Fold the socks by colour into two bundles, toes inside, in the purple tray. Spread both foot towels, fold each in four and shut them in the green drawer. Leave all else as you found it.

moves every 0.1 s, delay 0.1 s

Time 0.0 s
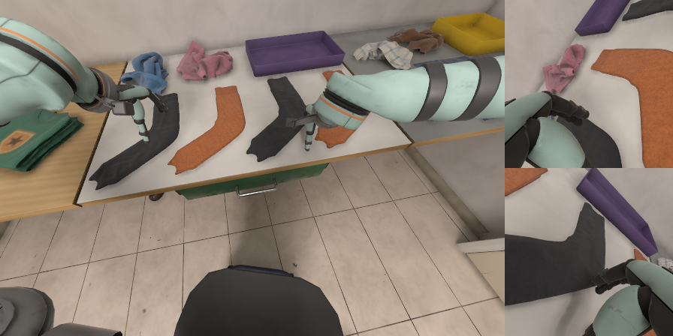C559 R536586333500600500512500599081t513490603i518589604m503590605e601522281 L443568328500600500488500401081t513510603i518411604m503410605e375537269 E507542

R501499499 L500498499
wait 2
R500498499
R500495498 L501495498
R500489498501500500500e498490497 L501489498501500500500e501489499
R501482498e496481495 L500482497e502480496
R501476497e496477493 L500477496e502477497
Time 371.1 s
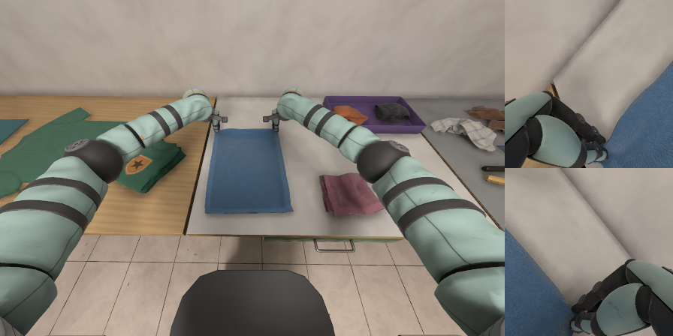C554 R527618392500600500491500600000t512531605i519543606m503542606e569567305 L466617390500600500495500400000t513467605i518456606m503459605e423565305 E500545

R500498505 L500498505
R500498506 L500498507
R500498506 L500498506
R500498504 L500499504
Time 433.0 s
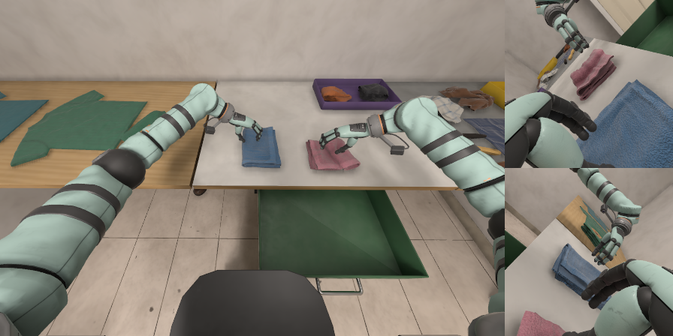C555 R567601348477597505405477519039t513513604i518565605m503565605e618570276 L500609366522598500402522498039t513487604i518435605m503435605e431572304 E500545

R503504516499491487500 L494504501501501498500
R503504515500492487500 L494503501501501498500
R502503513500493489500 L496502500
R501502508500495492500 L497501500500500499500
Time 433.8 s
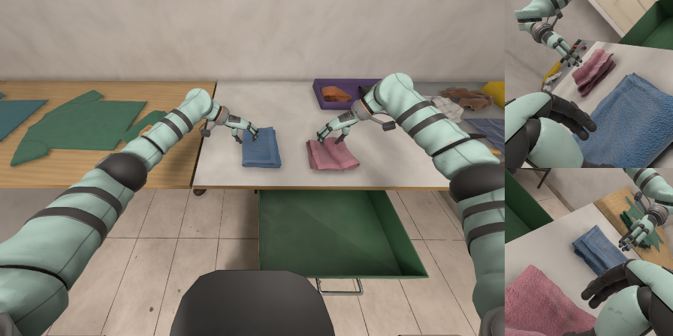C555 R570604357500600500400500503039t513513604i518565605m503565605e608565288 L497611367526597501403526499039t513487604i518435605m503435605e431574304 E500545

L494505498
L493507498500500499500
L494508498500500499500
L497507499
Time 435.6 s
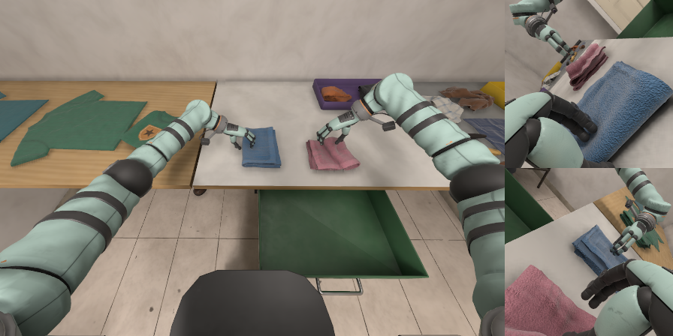C555 R570604357500600500400500503039t513513604i518565605m503565605e608565288 L496620367528596500404528499032t513483604i518438605m503438605e433577302 E500545

L500498498t500496500i500505500m500505500
L501498498500500499500t500496500i500505500m500505500
Lt500496500i500505500m500505500
L501499498t500496500i500505500m500506500
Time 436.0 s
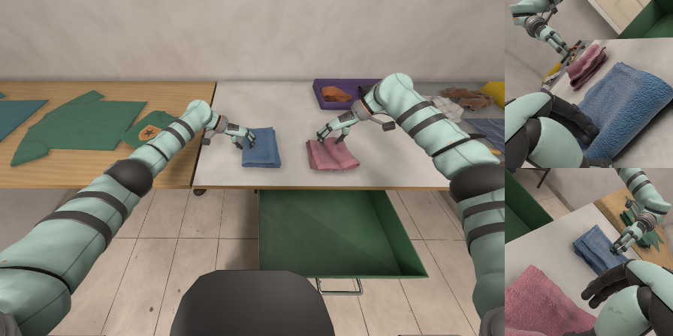C554 R570604357500600500400500503039t513513604i518565605m503565605e608565288 L496620367529596500404529499024t513479605i518443605m503443606e434578302 E500545

L501499499t500495500i500506500m500506500
L501499499500500499500t500495500i500506500m500506500
L501499498t500495500i500507500m500507499
L501499498t500494500i500507500m500507499
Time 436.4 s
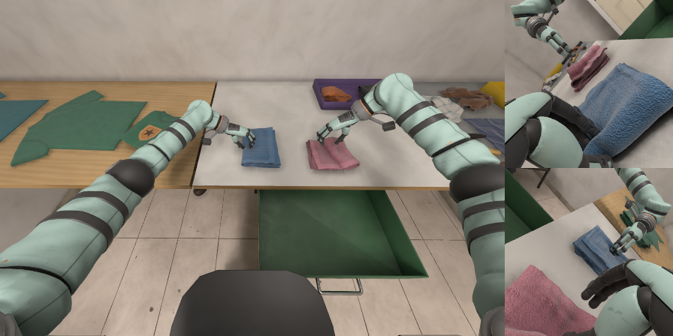C554 R570604357500600500400500503039t513513604i518565605m503565605e608565288 L497620367530595500405530499016t513476605i518447606m503447606e434578303 E500545

L501499498t499493499i500508499m500508499
Lt499493499i500509499
L501500498500500499500t499496499i500509498m500503498
Lt500488497i499510497m501506497
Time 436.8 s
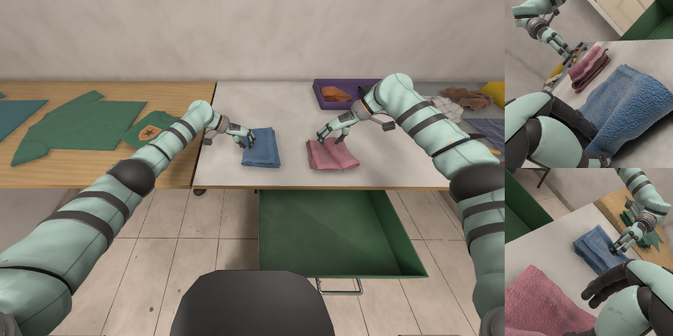C554 R570604357500600500400500503039t513513604i518565605m503565605e608565288 L498619367530595500405530499010t513474605i518452607m503451607e435578303 E500545

L500500499t502472489i498519491m501511495
Lt505459477i497527484m501516492
Lt505458474i497529482m501516491
L499500498
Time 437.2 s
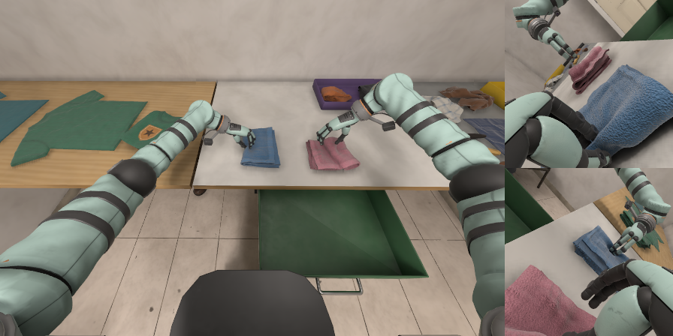C554 R570604357500600500400500503039t513513604i518565605m503565605e608565288 L498619367531595500405531499005t514472605i518455606m504454605e435578303 E500545

Li497528483
Lt505459474
Li497529483
L500496499m502515492
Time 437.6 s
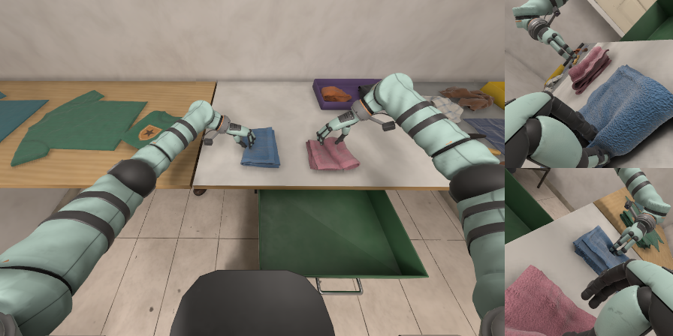C554 R570604357500600500400500503039t513513604i518565605m503565605e608565289 L498619367531595500405531499004t513471605i518455606m502455605e435578303 E500545

L502492499500500501500
L503489498500500502500t506458474
L503486498500500502500i497529482m501515492
L503485498500500502500
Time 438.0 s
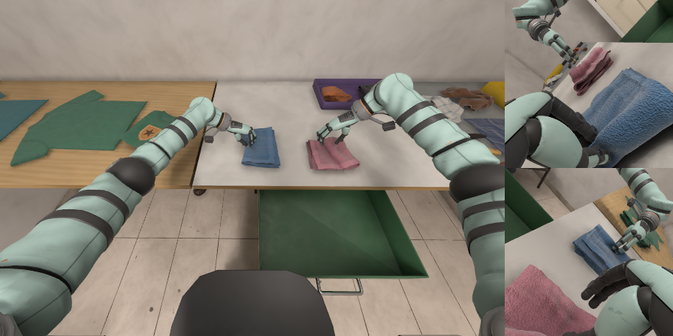C555 R570604357500600500400500503039t513513604i518565605m503565605e608565288 L500616367529596500404529499003t514471605i518456606m504456605e435576303 E500545

L503486498
L503487499500500501500i497530482
L502489499500500502500
L500493498
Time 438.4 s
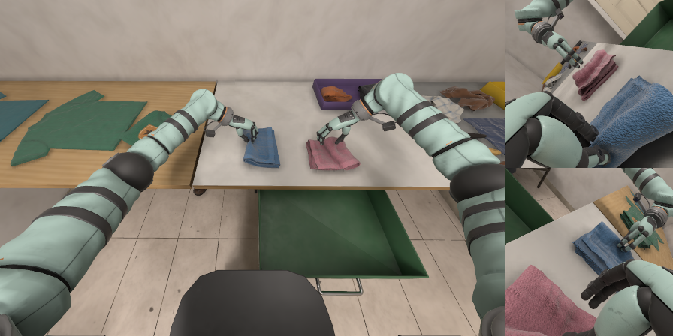C555 R570604357500600500400500503039t513513604i518565605m503565605e608565288 L501611367526597500403526499003t514472605i518456606m503456605e435573304 E500545

hold
hold
hold
L502494499
L505489499501500501500
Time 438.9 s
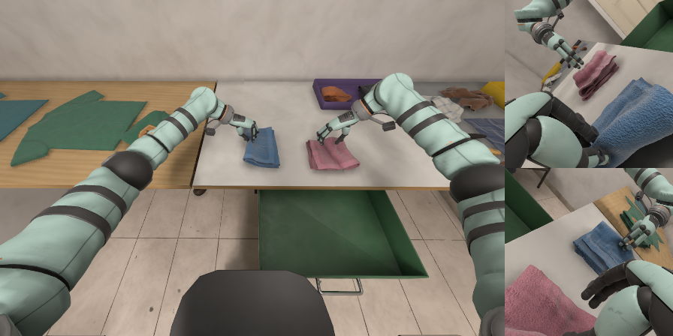C555 R570604357500600500400500503039t513513604i518565605m503565605e609565288 L501610367526597500403526499003t514472605i518456606m503456605e435573305 E500545

L507485498
L508483498500500502500e505487505
L508483498e507486505
L508483498500500502500
